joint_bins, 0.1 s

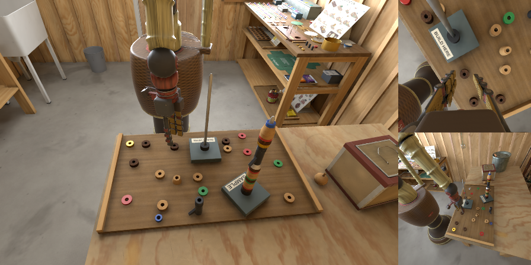R joints -17 16 37 102 9 23 -72, 492 164 78, 1 7 -100, 99 -17 0, 47. Torso joints 265. Camera 1018 332 622, -72 -10 -69, -18 98 4

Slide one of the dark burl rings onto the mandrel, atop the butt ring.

128 131 130 127 129 125 127 91 128
